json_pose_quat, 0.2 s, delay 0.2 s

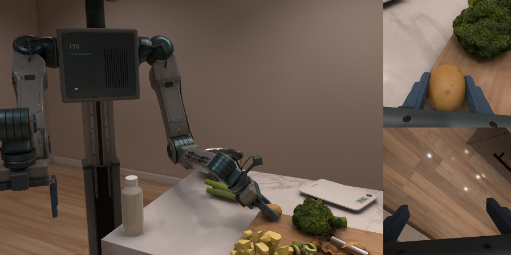R 724 -240 164, 0 0 -100, 0 100 0, 110. L 680 428 42, 29 69 -66, 92 -39 0, 46. Camera 1569 -141 552, -92 32 -23, 33 94 0
{"right": {"position": [0.724, -0.240, 0.164], "rotation": [0.001, 0.000, -1.000, 0.001], "gripper": 0.110}, "left": {"position": [0.680, 0.428, 0.042], "rotation": [0.227, -0.760, -0.503, -0.342], "gripper": 0.046}}

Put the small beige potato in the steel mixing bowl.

{"left": {"position": [0.678, 0.424, 0.068], "rotation": [0.228, -0.760, -0.503, -0.341], "gripper": 0.037}}
